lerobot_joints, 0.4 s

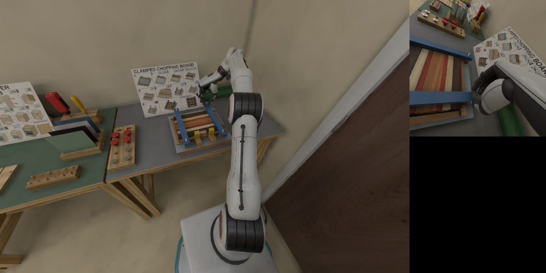R joints 23 45 47 6 103 -117, 740 -137 105, -2 2 -100, 50 86 1, 18, tips 22 47 176, 33 87 178, 8 86 177, -14 61 79, -31 59 72. Torso joints 369. Base. Head -19 47. Camera 18 129 595, 65 -22 -73, -33 -94 0
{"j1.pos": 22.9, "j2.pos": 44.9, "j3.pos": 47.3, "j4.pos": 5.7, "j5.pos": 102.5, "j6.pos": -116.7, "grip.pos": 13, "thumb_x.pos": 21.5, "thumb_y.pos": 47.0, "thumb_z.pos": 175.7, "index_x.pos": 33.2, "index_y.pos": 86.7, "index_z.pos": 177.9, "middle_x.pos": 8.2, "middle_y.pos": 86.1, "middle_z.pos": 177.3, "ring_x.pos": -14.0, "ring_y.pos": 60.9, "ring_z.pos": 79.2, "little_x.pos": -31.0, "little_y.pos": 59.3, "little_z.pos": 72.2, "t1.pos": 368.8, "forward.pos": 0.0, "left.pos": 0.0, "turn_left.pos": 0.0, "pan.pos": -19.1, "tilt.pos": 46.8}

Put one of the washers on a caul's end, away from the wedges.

{"j1.pos": 22.9, "j2.pos": 44.9, "j3.pos": 48.0, "j4.pos": 6.1, "j5.pos": 101.9, "j6.pos": -116.7, "grip.pos": 11, "thumb_x.pos": 21.5, "thumb_y.pos": 47.4, "thumb_z.pos": 175.7, "index_x.pos": 33.3, "index_y.pos": 86.7, "index_z.pos": 177.9, "middle_x.pos": 8.2, "middle_y.pos": 86.0, "middle_z.pos": 177.1, "ring_x.pos": -14.3, "ring_y.pos": 60.9, "ring_z.pos": 79.0, "little_x.pos": -30.3, "little_y.pos": 59.0, "little_z.pos": 73.1, "t1.pos": 368.8, "forward.pos": -0.1, "left.pos": 0.2, "turn_left.pos": 0.0, "pan.pos": -19.1, "tilt.pos": 46.8}
